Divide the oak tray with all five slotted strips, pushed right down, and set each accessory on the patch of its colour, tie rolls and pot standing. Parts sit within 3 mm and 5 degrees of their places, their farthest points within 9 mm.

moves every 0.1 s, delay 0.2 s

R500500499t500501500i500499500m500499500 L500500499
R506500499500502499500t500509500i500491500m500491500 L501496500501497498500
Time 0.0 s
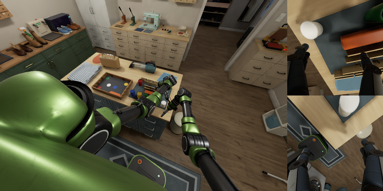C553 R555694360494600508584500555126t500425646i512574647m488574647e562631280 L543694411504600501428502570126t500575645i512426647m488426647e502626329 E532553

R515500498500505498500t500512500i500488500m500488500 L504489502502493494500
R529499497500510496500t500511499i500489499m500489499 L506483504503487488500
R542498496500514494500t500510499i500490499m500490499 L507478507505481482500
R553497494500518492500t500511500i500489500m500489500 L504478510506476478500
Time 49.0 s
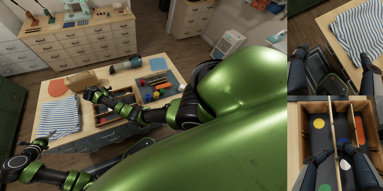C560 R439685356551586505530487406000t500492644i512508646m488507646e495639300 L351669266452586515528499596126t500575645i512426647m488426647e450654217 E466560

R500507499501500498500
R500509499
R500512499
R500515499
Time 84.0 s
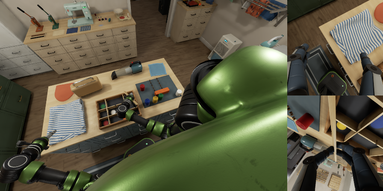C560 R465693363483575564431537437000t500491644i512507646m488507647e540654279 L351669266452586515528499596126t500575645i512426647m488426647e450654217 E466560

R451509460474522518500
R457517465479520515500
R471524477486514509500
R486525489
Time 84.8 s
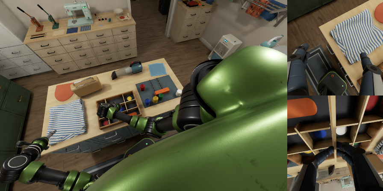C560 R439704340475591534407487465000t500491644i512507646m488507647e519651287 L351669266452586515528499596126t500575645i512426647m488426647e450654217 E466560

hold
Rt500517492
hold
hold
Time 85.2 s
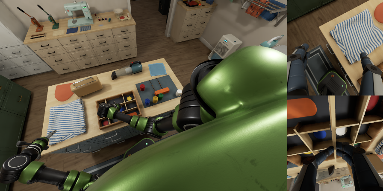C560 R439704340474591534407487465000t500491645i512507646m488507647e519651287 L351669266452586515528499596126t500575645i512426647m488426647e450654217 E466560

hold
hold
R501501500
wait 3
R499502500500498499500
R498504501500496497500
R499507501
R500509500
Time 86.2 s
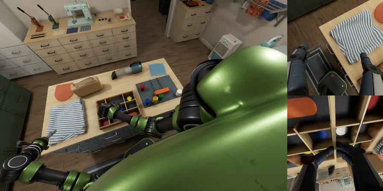C560 R439704341474591533407487465000t500491645i512507646m488507647e519651287 L351669266452586515528499596126t500575645i512426647m488426647e450654217 E466560

R501509499
R500509499
R500510499
R501511499500499500500
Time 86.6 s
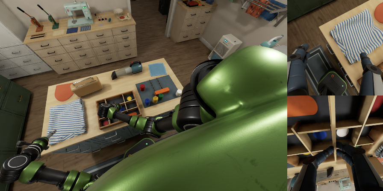C560 R439707341476591533408489462000t500491645i512507646m488507647e518651287 L351669266452586515528499596126t500575645i512426647m488426647e450654217 E466560

R501512498t500518491i500485492m500482490
R501515498t500520489i500483491m500480489
R501518498t500523488i500481490m500478488
R501519499t500523487i500480490m500477487
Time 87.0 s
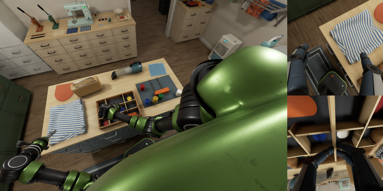C560 R438710341475591533408489461000t500491644i512507646m488507647e517651288 L351669266452586515528499596126t500575645i512426647m488426647e450654217 E466560

R501520499
R501520498
R501517498
R501514499
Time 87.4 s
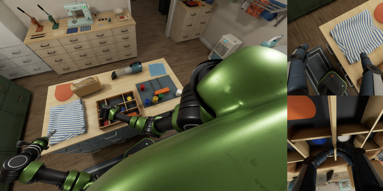C560 R438715341475591533408489461000t500491644i512507646m488507647e517650288 L351669266452586515528499596126t500575645i512426647m488426647e450654217 E466560

hold
hold
hold
R500504499t500512495i500489495m500487494
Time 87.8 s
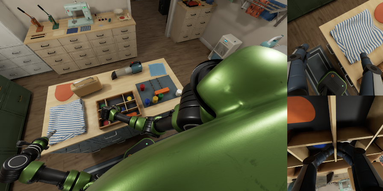C560 R438718341475591533408489461000t500491644i512507646m488507646e516650288 L351669266452586515528499596126t500575645i512426647m488426647e449654217 E466560

R500501499t500500501i500499500m500499500
Rt500499500i500501500m500501500
R501499499t500498500i500503500m500503500
R501491499t500497499i500504499m500503499
R501479499t500492500i500509500m500510500
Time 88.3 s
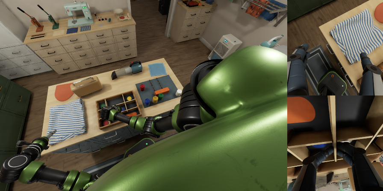C560 R438718341475591533408489461002t500489645i512508646m488508647e516650288 L351669266452586515528499596126t500575645i512426647m488426647e450654217 E466560

R502463502502499500500t500483501i500517501m500518500
R507452505505496500500t500476501i500523501m500524500
R520449512511489497500t500473500i500526500m500526500
R534454519518481493500t500472500i500527500m500527500
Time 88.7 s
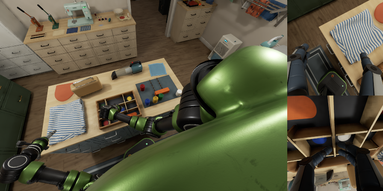C560 R439711341475591533409489461020t500480645i512517646m488518647e518651287 L351669266452586515528499596126t500575645i512426647m488426647e450654217 E466560

R544467525523476488500t500473500i500528500m500527500
R549480529525474485500t500475501i500526500m500526500
R548490530525473482500t500480500i500519500m500519500
R545495531525473479500t500487499i500513499m500513499
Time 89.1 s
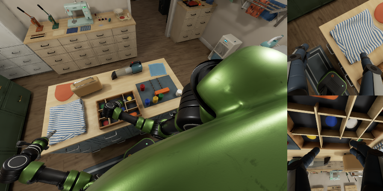C560 R448694348473586544418504443087t500446646i512550647m488550647e530653283 L351669266452586515528499596126t500575645i512426647m488426647e450654217 E466560

R540497531524473478500i500509499m500508499
R537499531523472477500
R533500531520472477500
R529501531518471477500m500501500
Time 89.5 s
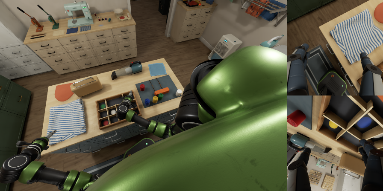C560 R464690360475576560446540426126t500426645i512572647m488571647e546654277 L351668266452586515528499596126t500575645i512426647m488426647e449654217 E466560

R525502531515472479500
R523504531512472481500
R522505529509474486500
R523504526506475490500
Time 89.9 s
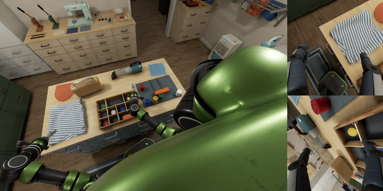C560 R475690372473569567488566426126t500425645i512574646m488574646e555652268 L351668266452586515528499596126t500575645i512426647m488426647e449654217 E466560

R526503520504477493500
R529501514503477495500
R532501506504477495500
R534502500504476494500
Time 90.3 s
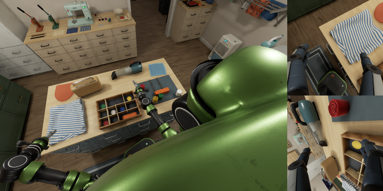C560 R483691382463569563521572434126t500425645i512574646m488574646e551652262 L351669266452586515528499596126t500575645i512426647m488426647e449654217 E466560

R536501496505475490500
R538499496507474486500
R542500497507472481500
R545500500507471477500
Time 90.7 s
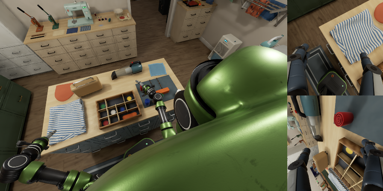C560 R495690384451569553545572447126t500425645i512574646m488574646e543652261 L351669266452586515528499596126t500575645i512426647m488426647e449654217 E466560

R548502504506471473500
R550502507505471471500
R553503511503471469500
R555504515501472468500
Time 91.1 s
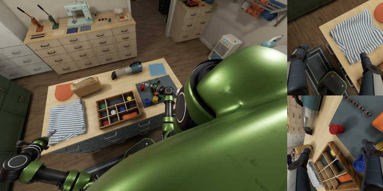C560 R511690384454577544576560475126t500425645i512574646m488574646e539653270 L351669266452586515528499596126t500575645i512426647m488426647e449654217 E466560

R557506519499472468500
R556511521498473470500
R550523520496476474500
R541536516496481480500
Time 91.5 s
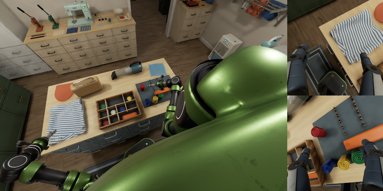C560 R531692389472590533596526508126t500425645i512574646m488574646e542653288 L351668266452586515528499596126t500575645i512426647m488426647e449654217 E466560

R526539509497488487500
R512533503498494494500
R503520499
R500509498
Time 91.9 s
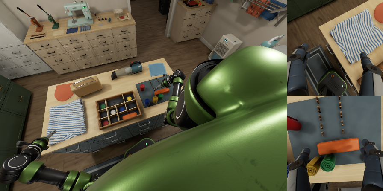C560 R547703395490596525595502532126t500425645i512574646m488574646e547650303 L351668266452586515528499596126t500575645i512426647m488426647e449654216 E466560

hold
R499501499
hold
hold
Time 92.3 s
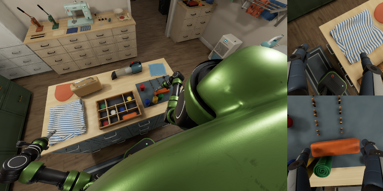C560 R548708395491597524594500534126t500425645i512574646m488574646e547650304 L351669266452586515528499596126t500575645i512426647m488426647e449654217 E466560

Rt500495498i500504498m500505498
Rt500486493i500514493m500514493
Rt500478486i500523487m500522487
Rt500478484i500523485m500523485
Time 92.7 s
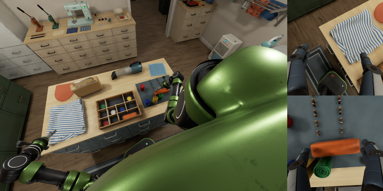C560 R548708396491597524594500534126t500424645i512575646m488575646e547650304 L351668266451586515528499596126t500575645i512426647m488426647e449654216 E466560

Rt500485488i500515488m500516488
hold
hold
Rm500501499
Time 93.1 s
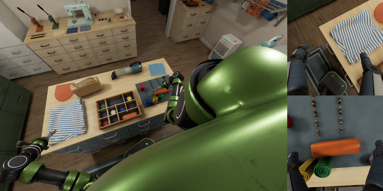C560 R548708396491597524594500534126t500400629i512599632m488600631e547650305 L351668266452586515528499596126t500575645i512426647m488426647e449654216 E466560

Rt500505503i500495503m500495503
R500503498t500505504i500494504m500489507
R500506497t500506504i500494503m500495503
R500509497t500505503i500494503m500495502
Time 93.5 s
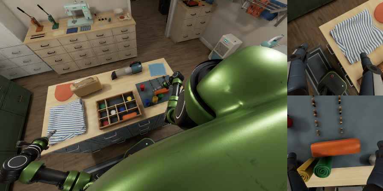C560 R548708396491597524594501534126t500401629i512598631m488599631e547650304 L351668266452586515528499596126t500575645i512426647m488426647e449654216 E466560

R500511497t500505503i500495503m500496502
R500512497t500502501i500498501m500499500
R500512497t500507504i500493504m500495503
R500510498t500501501i500500501m500499501
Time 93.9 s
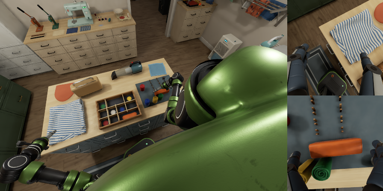C560 R548712395491597524594501534126t500407633i512592635m488592635e547650304 L351668266452586515528499596126t500575645i512426647m488426647e449654216 E466560

R500508499i500501500
R500506499
R500505499
hold
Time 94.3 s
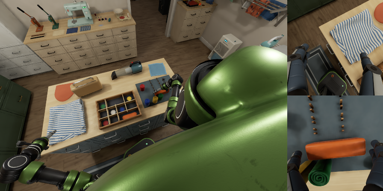C560 R548715395491597524594501534126t500408634i512591636m488591636e547650304 L351668266452586515528499596126t500575645i512426647m488426647e449654216 E466560

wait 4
R499500498
hold
hold
hold
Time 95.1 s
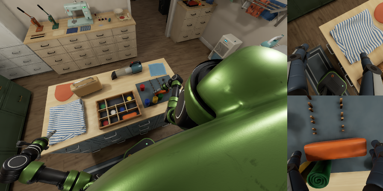C560 R548716395491597524594500534126t500408634i512591636m488591636e547650304 L351668266452586515528499596126t500575645i512426647m488426647e449654216 E466560

Rt500504504i500494504m500495504
Rt500505504m500494504
Rt500507504i500494504m500494504
Rt500508505i500495504m500497502
Rt500501501i500495503m500499500
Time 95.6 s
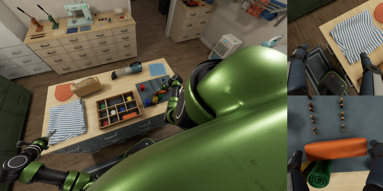C560 R548716395491597524594501534126t500410637i512587638m488588638e547650304 L351668266452586515528499596126t500575645i512426647m488426647e449654216 E466560

Ri500499500m500498501
Rt500511505i500491504m500490505
Rt500523509i500483507m500482508
Rt500532510i500476508m500476509
Rm500476509
Ri500476508m500475509
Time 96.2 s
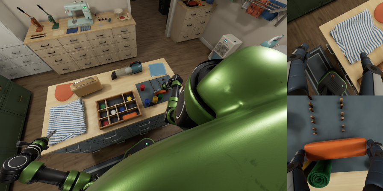C560 R548716395491597524594501534126t500415639i512583641m488585640e547650305 L351669266452586515528499596126t500575645i512426647m488426647e449654217 E466560

hold
Rt500530510
hold
R500500499
R499492501
R497482504
R490466505
R482454502
R469450491
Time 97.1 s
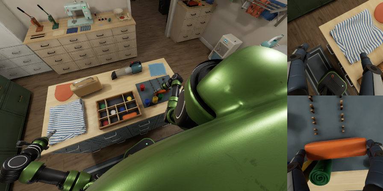C560 R548713395491597524594501534126t500416639i512583641m488585640e547650304 L351668266452586515528499596126t500575645i512426647m488426647e449654216 E466560

R458454480
R450466467500499500500
R446477460
R446487454
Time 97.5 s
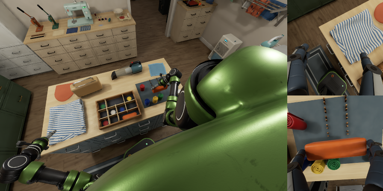C560 R538697393491597524594500533126t500416639i512583641m488585640e544651300 L351668266451586515528499596126t500575645i512426647m488426647e449654216 E466560

R446493452
R447498451
R447500450
R447500450
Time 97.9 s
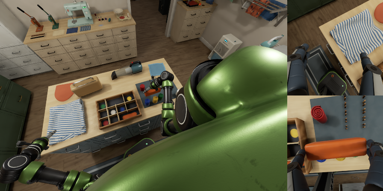C560 R519690378492597524594500534126t500416639i512583641m488585640e540654286 L351669266452586515528499596126t500575645i512426647m488426647e450654217 E466560

R446500450
R446501450
R447503450
R447506451
